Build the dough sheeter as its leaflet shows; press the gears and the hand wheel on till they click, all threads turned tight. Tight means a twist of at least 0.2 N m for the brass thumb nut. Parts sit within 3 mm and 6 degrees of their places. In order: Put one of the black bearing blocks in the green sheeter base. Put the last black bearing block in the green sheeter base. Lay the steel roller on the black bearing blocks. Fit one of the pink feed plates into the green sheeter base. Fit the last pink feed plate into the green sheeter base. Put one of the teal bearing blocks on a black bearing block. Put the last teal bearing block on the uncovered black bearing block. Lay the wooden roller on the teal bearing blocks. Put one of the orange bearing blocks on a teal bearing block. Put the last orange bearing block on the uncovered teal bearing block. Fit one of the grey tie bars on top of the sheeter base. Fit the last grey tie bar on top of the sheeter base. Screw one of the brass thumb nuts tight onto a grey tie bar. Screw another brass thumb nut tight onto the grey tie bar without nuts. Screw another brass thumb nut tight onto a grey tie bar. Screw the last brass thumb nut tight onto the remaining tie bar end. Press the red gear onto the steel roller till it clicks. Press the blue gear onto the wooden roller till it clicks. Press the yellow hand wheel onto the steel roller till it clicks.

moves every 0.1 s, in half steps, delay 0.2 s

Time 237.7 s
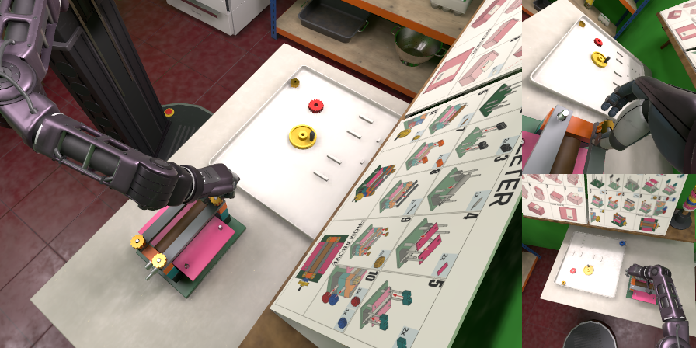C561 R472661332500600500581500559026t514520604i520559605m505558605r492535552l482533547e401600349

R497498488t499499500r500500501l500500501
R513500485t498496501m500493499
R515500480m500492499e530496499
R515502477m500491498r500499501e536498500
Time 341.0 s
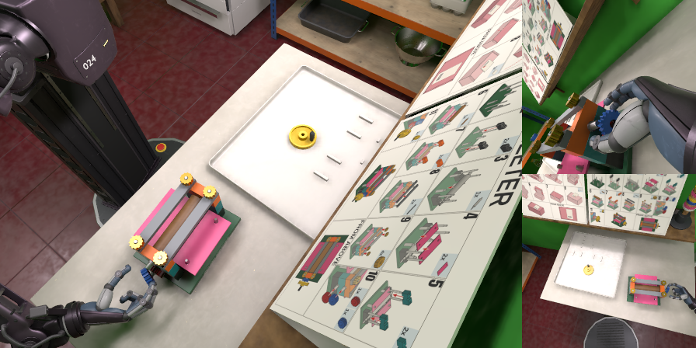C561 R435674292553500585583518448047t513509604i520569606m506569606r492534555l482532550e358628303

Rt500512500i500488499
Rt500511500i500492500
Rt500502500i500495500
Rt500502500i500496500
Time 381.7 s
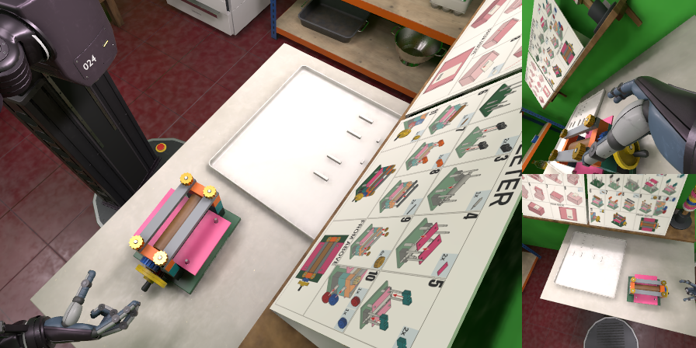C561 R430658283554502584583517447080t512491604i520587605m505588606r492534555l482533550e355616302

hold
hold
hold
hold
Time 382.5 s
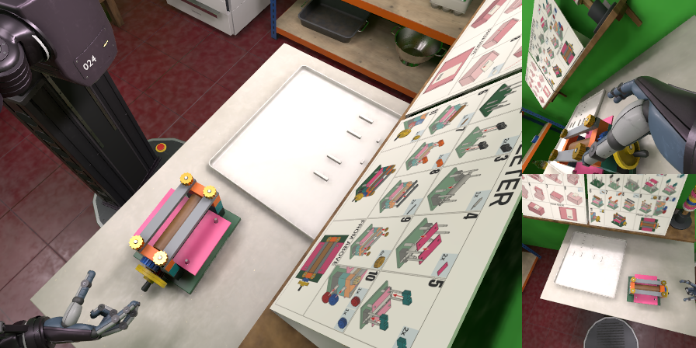C561 R430658283554502584583517447080t512491604i520587605m505588606r492534555l482533550e355616302

done
